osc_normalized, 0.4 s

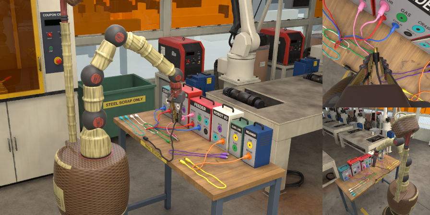R 541 5 145, 14 12 -98, 57 -82 -2, 20. Base. Camera -619 -1742 958, 49 81 -34, 86 -51 1

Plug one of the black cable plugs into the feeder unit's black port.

[0.177, -0.189, -0.105, -0.010, -0.006, -0.434, 1.00, 0.000, 0.000, 0.000]
